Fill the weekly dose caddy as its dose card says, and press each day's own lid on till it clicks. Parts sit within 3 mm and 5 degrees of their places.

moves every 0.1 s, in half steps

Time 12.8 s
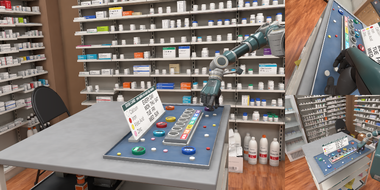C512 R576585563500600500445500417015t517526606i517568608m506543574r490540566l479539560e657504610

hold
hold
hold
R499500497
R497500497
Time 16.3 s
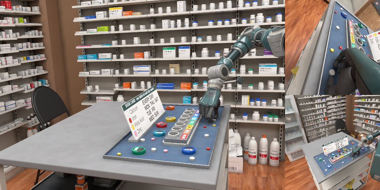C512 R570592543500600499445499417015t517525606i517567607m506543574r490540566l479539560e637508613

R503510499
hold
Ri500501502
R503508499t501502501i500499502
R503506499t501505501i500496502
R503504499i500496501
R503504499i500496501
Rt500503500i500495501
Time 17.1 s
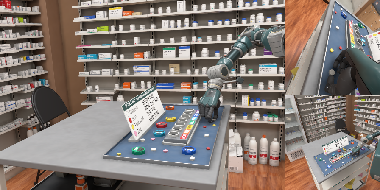C512 R570592543500600499445499417011t517529607i517565607m506543574r490540566l479539560e637508613

hold
Ri501495500
Rt500502500i501495500
Rt500502500i501495500
Rt500503500
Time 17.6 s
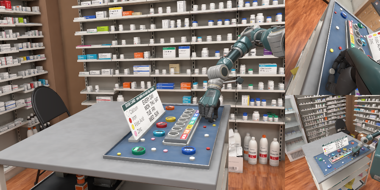C512 R570592543500600499445499417006t517532607i518561608m506543574r490540566l479539560e637508613

Rt500500499i499500500
R504502501t500501499i500498499m500500499r500500499l500500499
R498494506t500502498i500496498m500500497r500500497l501500497
R489482513
R474472527t501503499i501496499m500500497r500500497l501501497
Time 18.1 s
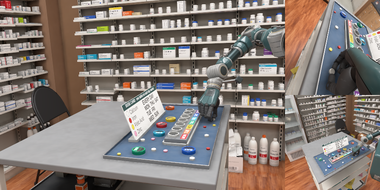C512 R569591545500600499445499417004t517533606i518560607m506543572r490540564l479539557e638507613

R460468541m500500497r500500497l500500498
R447468553t500502500i500498500m500500497l500500498
R438470563t500502499m500500497r500501498l500501498
R435474564l500501499
R441482558500502500500t500502499i500498499
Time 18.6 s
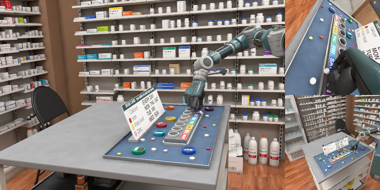C512 R557584557500600500445500417002t518534606i518558607m506543568r490541561l479540554e636508613

R457494544t500502500i500498500m500500501
R470504532t500501501i500499501m500500507r500499506l500499505
R486506516t500503501i500496501
Rt500504500i501496500
Rt500504500i501495500r500500501
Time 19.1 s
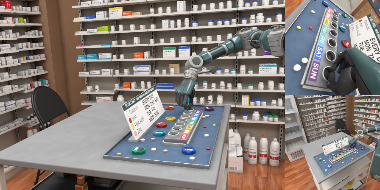C512 R547583566500600499444500417000t518537606i519555608m506543573r490540566l478539559e632510613

Rt500503500
Rt500503500
R501500498t500504500
R506494489t500495500i499507500
R514486471500498500500t500489500i498513499
R526482445500494500500t500487501i498512499
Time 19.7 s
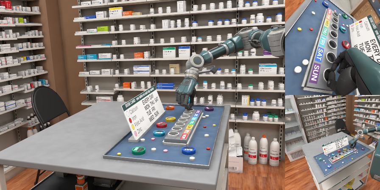C512 R549582564500600499444500417000t518536607i519559608m506543574r490540566l478539559e633509613

R537490420500490500500
R545500403500484500500t500497499
R548506394500480500500
R548510394500478500500t500500499
R545512395500480500500
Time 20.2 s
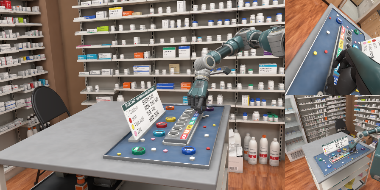C512 R560582541500600500457500410012t518528606i517566608m506543574r490540566l478539559e628510613

R540516410500486500500
R532522433
R521520459500498500500
R511510481
R504502495
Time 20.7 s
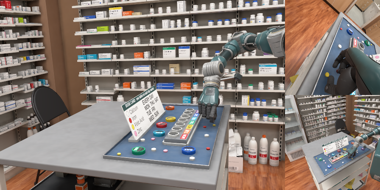C512 R567586526500600500463500407012t518528606i517566608m506543574r490540566l478539559e620514612

hold
hold
hold
R503514499
R502528501
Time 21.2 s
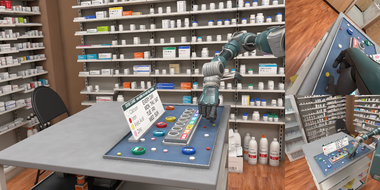C512 R567587526500600500463500407012t518528606i517566608m506543574r490540566l478539559e620514612

R504532501
R503526499
R503516497
hold
hold
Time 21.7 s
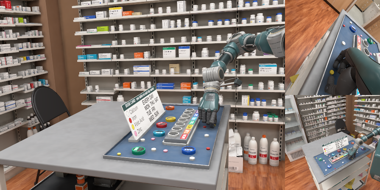C512 R567592527500600499463499407011t518528606i518565607m506543574r490540566l478539559e619515612

R503504499t500505500i500497501
R503502499
Ri500496501
Ri500496501
Rt500502500i500496500
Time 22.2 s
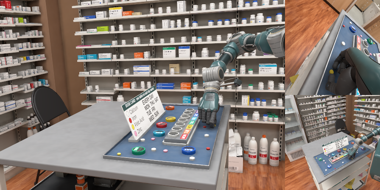C512 R567592526500600499463499407005t518533606i518563608m506543574r490540566l478539559e619515612

Ri501495500
Rt500502500
Rt500502500i500496500
Rt500502500i500496500
Rt500502500i500496500
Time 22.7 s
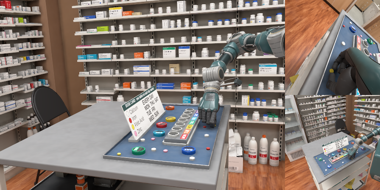C512 R567592526500600499463499407001t517536606i518560607m506543574r490540566l478539559e619515612

Rt500502500i500496500
Rt500499500i500499500
Rt500501498i500497498m500500498r500500498l501500499
Ri501497498m500500497r500500497l501500497
Rt501503499i501496499m500500497r500500497
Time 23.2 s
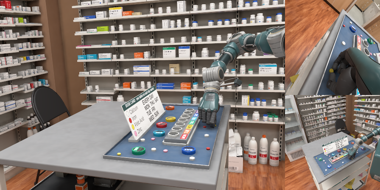C512 R567592527500600499463499407000t517536605i519558606m506543572r490540564l479540557e619515612

Ri500497500m500500497r500500497
Rm500500497r500500497l500500498
Rt500501500i500498500r500500498
R503502499i500499500m500500501r500500501l501500500
R503500499t500499500i500501500m500500502l500500501
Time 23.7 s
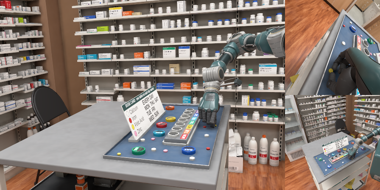C512 R567592527500600499463499407000t518536606i518558607m506543569r490540561l479540555e619515612

R503498499t500498500i500502500
R503496499t500497501i500503500l500500501
R501488496t500497500i500503500
R501480496t500494500i499505500m500500502r500500502l500500502
R501474496i499505500m500500503
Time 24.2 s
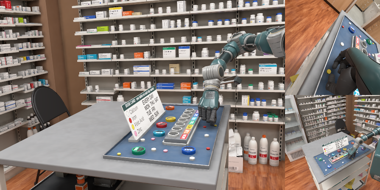C512 R567590527500600500463500407007t517531606i518563607m506543572r490540564l479540557e619515612

R503472497t500496501i499504501r500500502l500500502
R503482499m500500502
Rr500500501
Rt500499500
hold
R503498497500498500500l500500501
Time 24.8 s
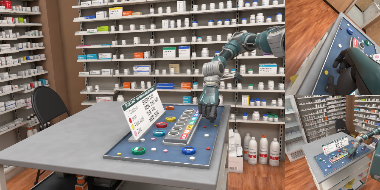C512 R567587527500600500463500407012t517528606i517566608m506543574r490540566l479540559e621514612

R504488495500496500500
R505480493500494500500
R505492493500492500500
R507512492
R506516494500496500500
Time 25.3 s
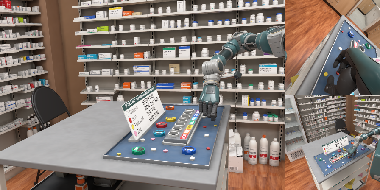C512 R568585526500600500467500405012t517528606i517566608m506543574r490540566l478539560e620514612

hold
hold
hold
R503514499
R502528501
R502532501
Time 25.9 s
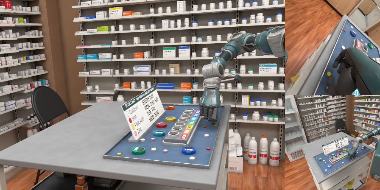C512 R568589526500600500468500405012t517528606i517566608m506543574r490540566l478539560e619515612

R503526499
R503516497
hold
R504504499502500501500
hold
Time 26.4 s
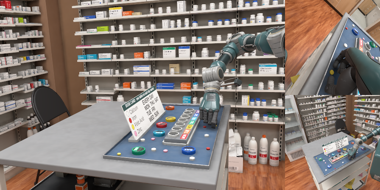C512 R568592526500600499468499405012t517528606i518565607m506543574r490540566l478539560e618516612

hold
R503502499t500503500i500499501
Rt500505500i500496501
hold
Ri500496501
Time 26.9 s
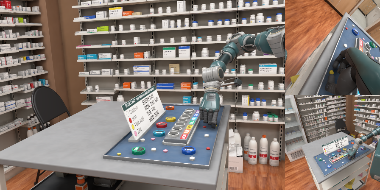C512 R568592526500600500468500405007t517532606i518564607m506543574r490540566l478539560e618516612

R504502501t500502500i501495500
hold
Rt500502500i501495500
Rt500502500i500496500
Rt500502500i500496500
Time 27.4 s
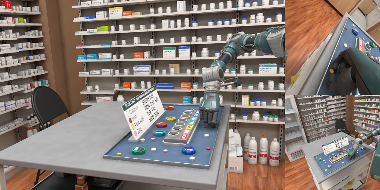C512 R568592526500600500468500405001t517535606i519559608m506543574r490540566l478539560e618516612

Rt500502500i500495500
R502500501t500499499i500499499
R497492503t501502498i501497498m500500497r500501498l501500498
R487480508r500500497
R468470518i500497499m500500497l501500497
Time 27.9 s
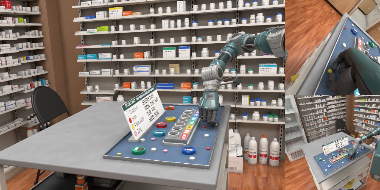C512 R566590527500600500468500405000t518536606i519557607m507543572r490540564l479540558e619515612

R450468529t500501500i500498500m500500497r500500497
R433468540m500500497l500500498
R423470545l500500498
R422474547t499502499r499501499l500501498
R428482542500500500500i500498499
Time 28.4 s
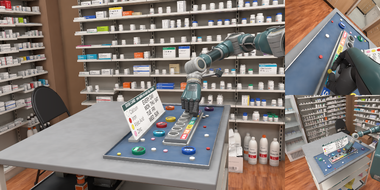C512 R551584536500600500468500405000t518535606i519556607m507543568r491540561l479540555e615515611

R444494531
R462504523
R483508511
hold
hold
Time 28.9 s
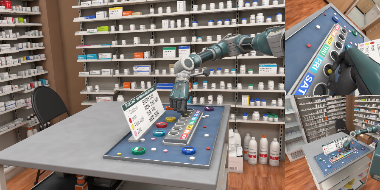C512 R540583542500600500468500405000t517535606i519556607m507543568r490541560l479541555e611517610

hold
hold
R501502498
R499506497t500501500i500499500
R499504496t500499500i500501500
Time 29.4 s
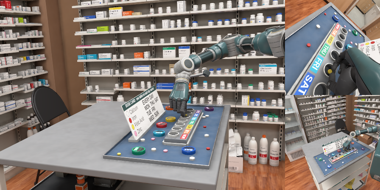C512 R539584542500600500468500405000t517535606i519556608m507543568r490541560l479541555e611517610

R499494497t500498500i500502500
R489478500t500497500i500503500
R476464507t500493502i499508500m500500502r500500502l500500502
R460448511498500499500t500494500i499508500m500500504r500499503
R450436514m500500505e469492491
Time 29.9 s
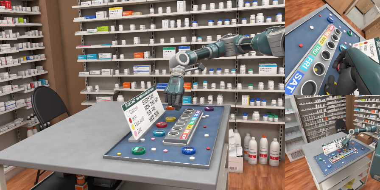C512 R534578544500600500468500405009t517529607i518564608m507543570r490541562l478541556e608517609

R443432516499500497500r500500502l500500502
R441434517r500500502
R438440519m500500501r500500502
R436442520501500498500r500500502l500499501
R431446520
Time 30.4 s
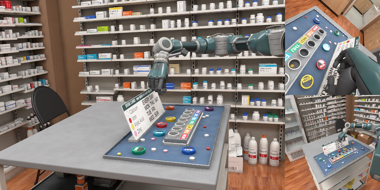C512 R518561549502600499468500405012t517528606i518566608m507543574r490540565l478540558e597516605

R429454520
R426464523499500497500l501500501
R422474523e431494455
R422496523l501499501e429494449
R426520523501500498500e429500443
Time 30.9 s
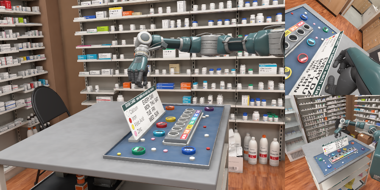C512 R498554554504600498468499405012t517528606i518566608m507543574r490540566l479539560e580515594

R445550519499500496500
R464572511498500493500
R490584503498500493500
R510586495497502490500
R527582490496502486500
